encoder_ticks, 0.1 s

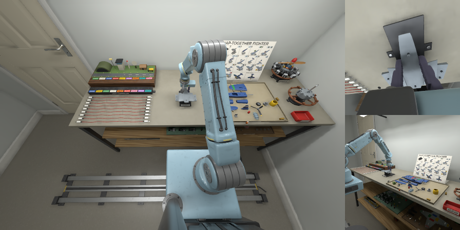R joints -9 51 0 88 -13 48 -2, 631 96 76, -1 0 -100, -2 -100 0, 31. Torso joints 549. Base. Camera 9 184 722, 53 0 -85, -1 -100 0
1940,2626,2049,3051,1904,2597,2026,31,549,0,0,2048

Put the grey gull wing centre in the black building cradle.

1939,2626,2049,3051,1904,2597,2027,46,549,0,0,2048
